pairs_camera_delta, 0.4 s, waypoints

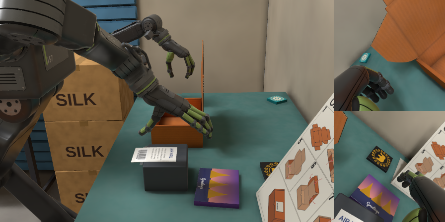R 21 62 838, 5 93 37, 99 -1 -11, 96, tips 13 -35 108, 21 129 108, 4 128 110, -13 128 106, -30 120 89. L 50 -144 1347, 5 93 36, -96 -5 27, 47, tips 15 -16 124, 21 -78 126, 4 -77 126, -12 -78 121, -28 -80 109. Base. Camera 1297, -5 -93 -38

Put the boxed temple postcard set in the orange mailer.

R: position x=+26 y=+4 z=-2 rotation rx=+0.0 ry=+1.2 rz=+0.5 thumb thumb_x=+2 thumb_y=+11 thumb_z=+8 index index_x=+0 index_y=-12 index_z=+9 middle middle_x=+0 middle_y=-11 middle_z=+9 ring ring_x=+0 ring_y=-11 ring_z=+9 little little_x=+2 little_y=-7 little_z=+6 | L: position x=+30 y=-4 z=+7 rotation rx=-0.3 ry=-4.3 rz=-1.7 thumb thumb_x=+0 thumb_y=+0 thumb_z=+0 index index_x=+0 index_y=+1 index_z=+0 little little_x=+0 little_y=+0 little_z=+0 | base forward=+0 left=+0 turn_left=+0.0
